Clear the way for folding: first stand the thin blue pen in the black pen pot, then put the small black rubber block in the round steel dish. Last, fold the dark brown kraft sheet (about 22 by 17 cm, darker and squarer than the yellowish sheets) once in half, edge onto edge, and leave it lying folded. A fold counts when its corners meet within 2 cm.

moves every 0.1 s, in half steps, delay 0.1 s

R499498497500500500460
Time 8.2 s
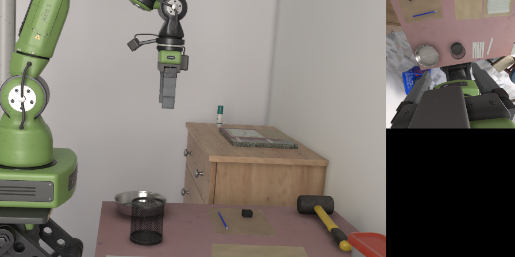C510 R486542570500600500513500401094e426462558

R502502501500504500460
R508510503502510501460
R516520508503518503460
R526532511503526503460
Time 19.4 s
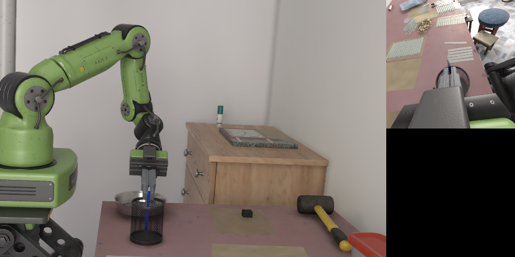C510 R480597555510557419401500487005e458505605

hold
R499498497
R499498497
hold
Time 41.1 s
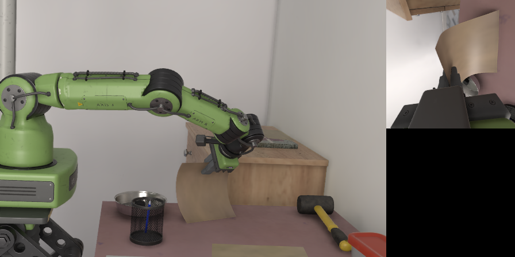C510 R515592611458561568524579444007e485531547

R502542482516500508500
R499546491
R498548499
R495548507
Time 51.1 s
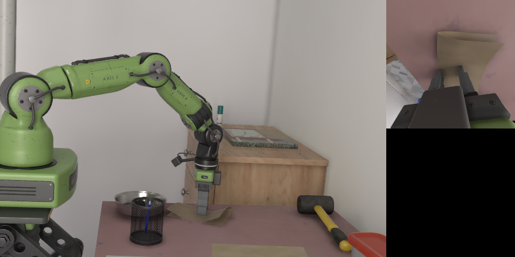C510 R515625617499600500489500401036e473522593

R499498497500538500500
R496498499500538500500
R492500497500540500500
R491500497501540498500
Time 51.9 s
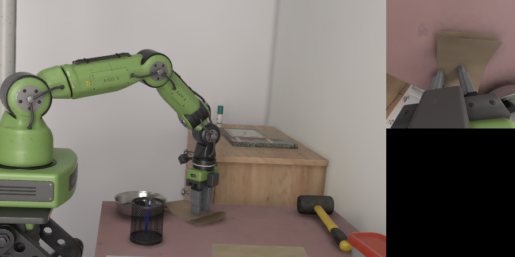C510 R514625617500600500441500419036e474520591

R477498494500538500500e496486499
R477498494500538500500e498490499
R475498493500538500500e499490496
R475498493502536501500e500488494
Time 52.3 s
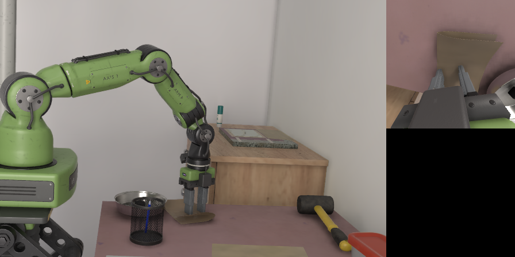C510 R509625616500600500419500441036e474518591

R473498492502524501500e498486495
R472498494500510500500e497488497
R472500494e496490499
R474498495
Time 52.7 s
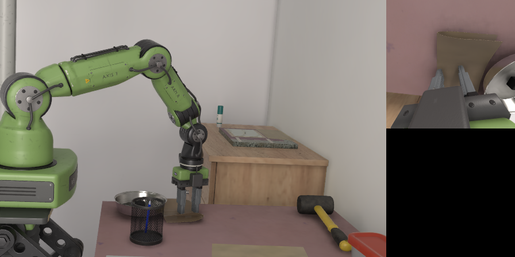C510 R504625615500600500411500454036e473515589

R481498493
R489500496
hold
hold
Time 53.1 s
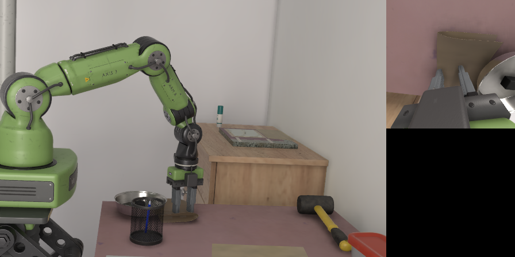C510 R501625614500600500411500454036e473513589

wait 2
R496494499
R496490499
R499482497
R501476498
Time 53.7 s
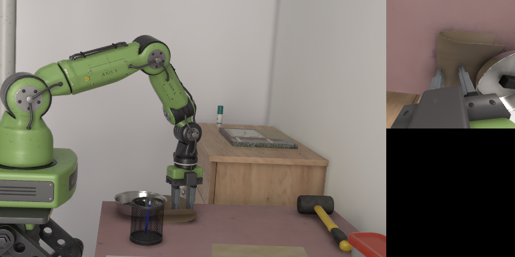C510 R501624614500600500411500453036e472512589

R501468498
R498462499500498500500
R501462498500484500500
R503464499500470500500
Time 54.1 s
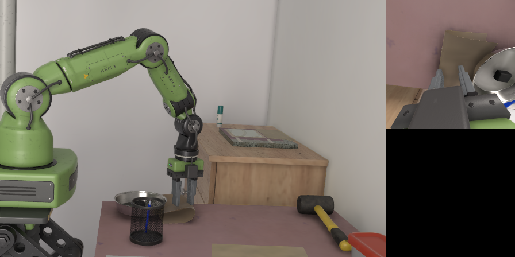C510 R501617614500600500412500452036e471508588

R503472499500462500500
R503480499500460500540
R503490499500460500540
R504494499500460500540
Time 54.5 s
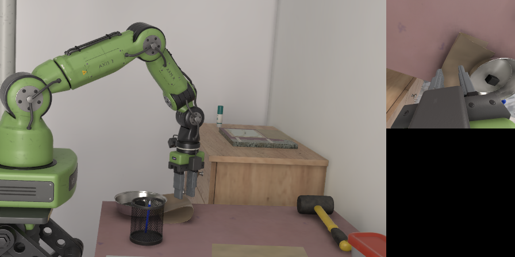C510 R502613614500600500428500431036e469504588

R503496499500460500540
R503496499500460500540
R503496497502460501540
R503498499502462501500
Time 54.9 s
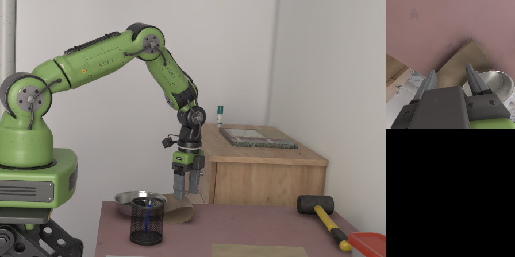C510 R503612615500600500451500413075e468504589

R503498497500462500500
R503498499500460500500
R503498499500460500500
R503500499500462500500
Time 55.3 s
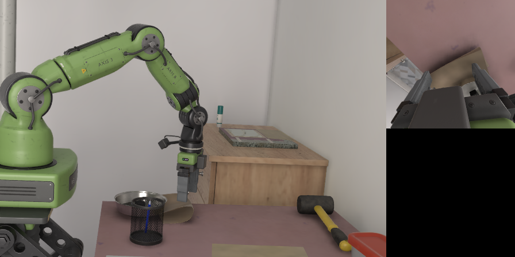C510 R503612614499600500477500403094e468504590

R501500498501462498500
R499502497500460500500
R499508497500460500500
R498514499500464500500
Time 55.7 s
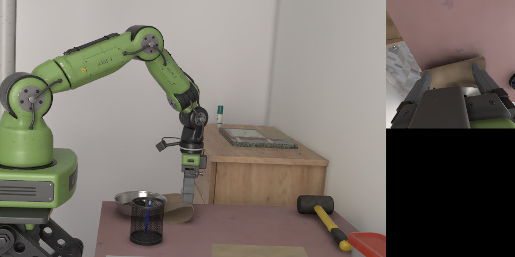C510 R504613614500600500502500400094e467505592

R498524499500478500500
R499534497
R499538497
R499534497501500498500
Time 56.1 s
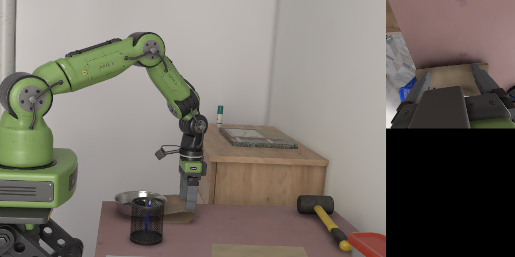C510 R504618615499600500519500402094e468509593

R498526499
R498516499
R498508499
hold
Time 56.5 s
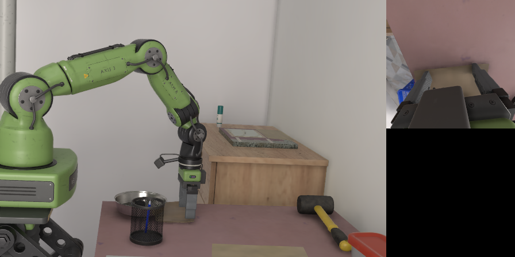C510 R504624615500600500519500402094e470513594

hold
R499500497
hold
hold
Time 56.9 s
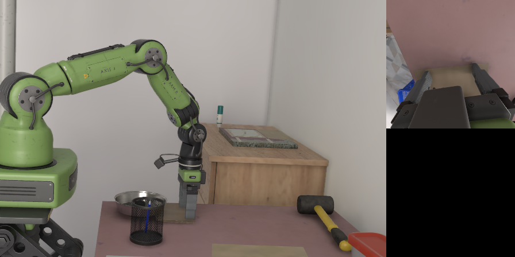C510 R504625614500600500519500402094e470514594

hold
R502500494
R506500489
R509500486500500500500
R509500486
hold
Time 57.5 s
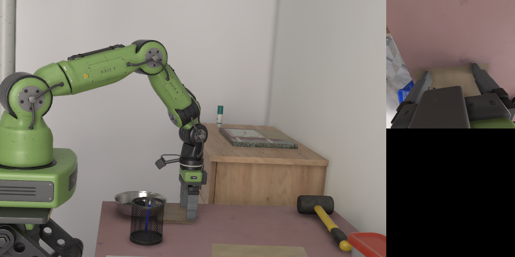C510 R505625613500600500519500402094e471514593

hold
hold
R499494497
R499490496
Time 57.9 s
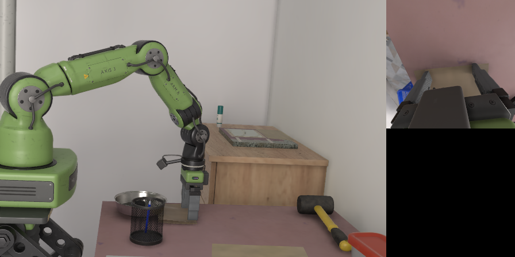C510 R506625613500600500519500402094e471514593

R497480497
R497472497
R498462499
R499452497
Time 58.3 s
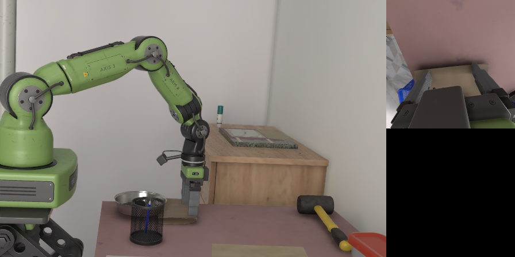C510 R505621612500600500519500402094e470511593

R498436499
R492426497
R482414498
R470410494
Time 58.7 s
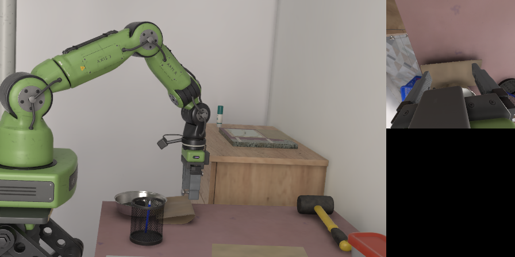C510 R505610612500600500519500402094e467503591

R462418493
R458432493
R466452494
R479470494
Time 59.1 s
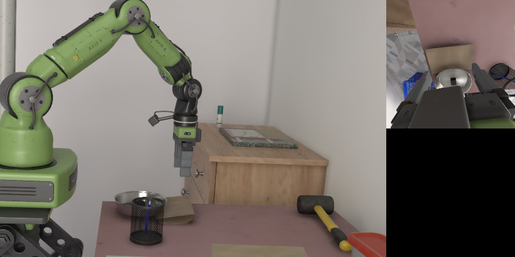C510 R497592612500600500519500402094e458489587

R491486497
hold
hold
hold
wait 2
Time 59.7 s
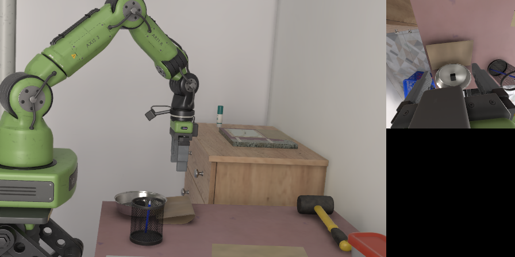C510 R496590611500600500519500402094e456486586

hold
R499498496
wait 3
R503510499
R508526501500502500500
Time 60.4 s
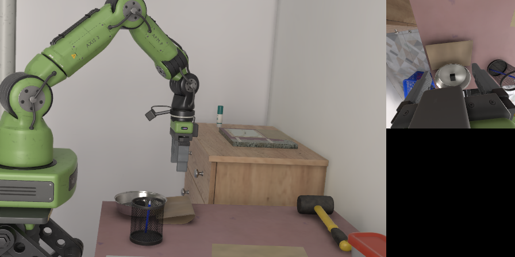C510 R496590611500600500519500402094e456486586

R516548502500506500500
R523562502500506500500
R523576500500506500500
R521582501501506498500
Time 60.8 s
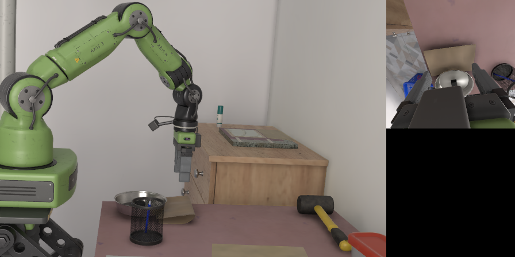C510 R499599612499600500516500401094e461493589

R515578501
R506566500
R501550498
R501540498
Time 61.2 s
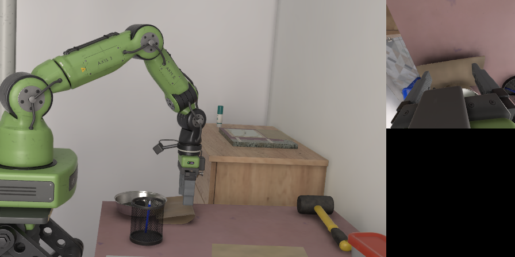C510 R502616612500600500513500401094e468505592

R499532497
R499526497
R498516499
R498510499
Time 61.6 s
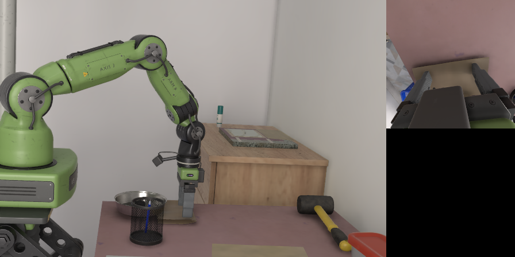C510 R503623612500600500514500401094e470511593

R499504497
R500500494
R501500490
R505500487
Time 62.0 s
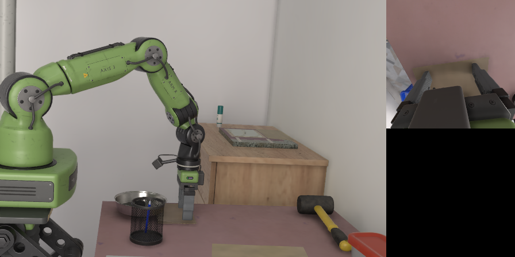C510 R503625612500600500514500401094e470512593

R505500485
R503500486
hold
hold
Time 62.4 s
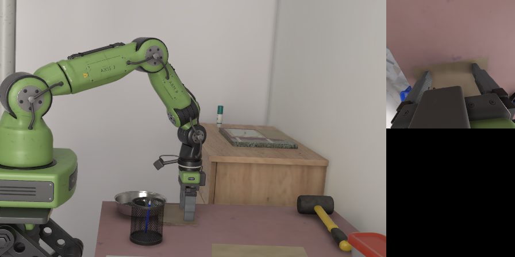C510 R504625610500600500514500401094e471512592

hold
R499496496
R499490496
R501486496
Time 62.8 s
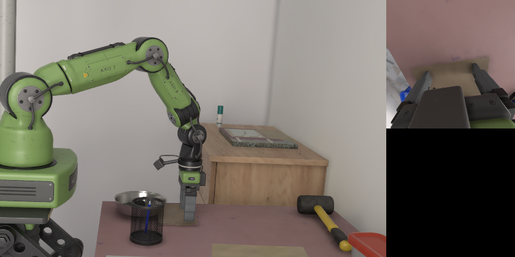C510 R504624610500600500514500401094e471512592

R503482499
R504476499
R504472499
R504468499
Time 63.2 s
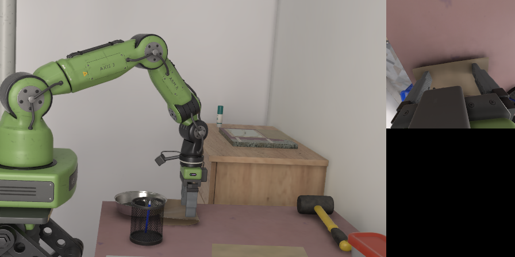C510 R505621610500600500514500401094e470510591

R503464499
R501446498
R492430497
R482414496
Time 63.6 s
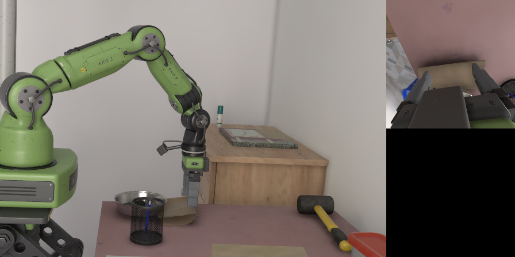C510 R506612610500600500514500401094e468505590

R472410494
R466418494
R464432494e460448492
R469452493e468462495
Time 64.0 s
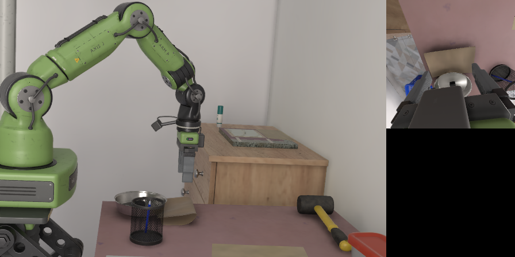C510 R501597609500600500514500401094e461491586

R479470494e480478495
R489486496e492492497
hold
hold
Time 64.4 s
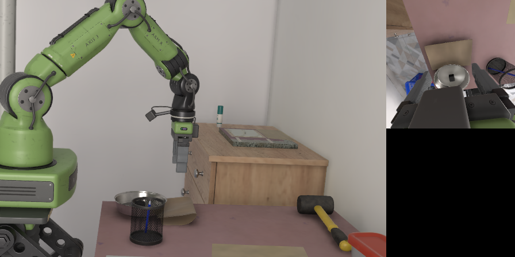C510 R496590608500600500514500401094e456485585

hold
R502500482
R505504462
R509508433
R512512413
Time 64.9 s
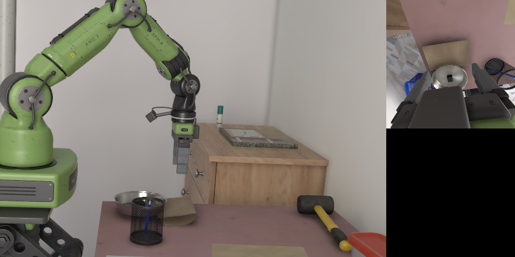C510 R497591605500600500514500401094e456485584

R515514399
R517516393
R517516393
R517516393
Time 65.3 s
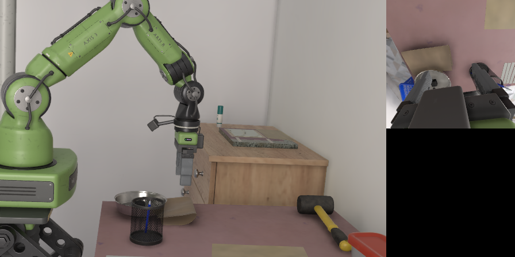C510 R500593589500600500514500401094e460485576

R515514399
R513512411
R508508435
R504504459
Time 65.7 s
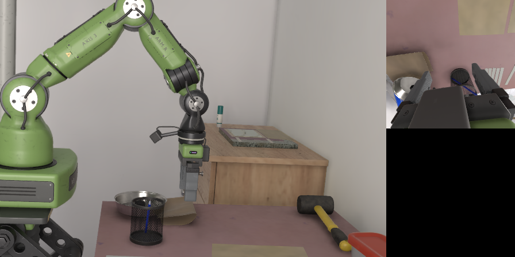C510 R503597566500600500514500401094e464486566

R500500481500502500500
hold
hold
hold
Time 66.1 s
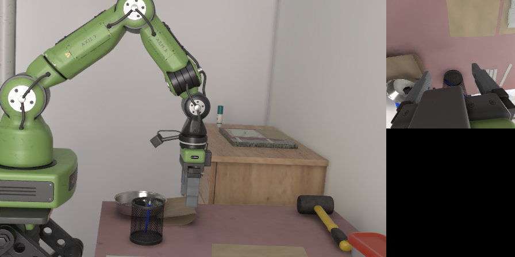C510 R504598561500600500513500401094e465487564

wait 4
R498502516
R499506538
R498512565
R498516582
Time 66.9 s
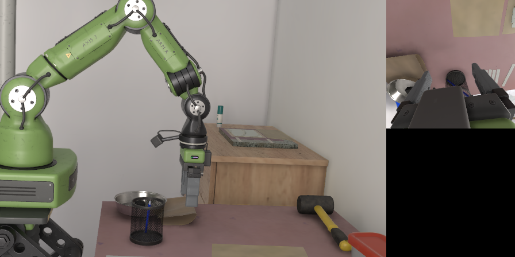C510 R504599564500600500513500401094e466488566

R497518599
R497518603
R496518605
R497520603
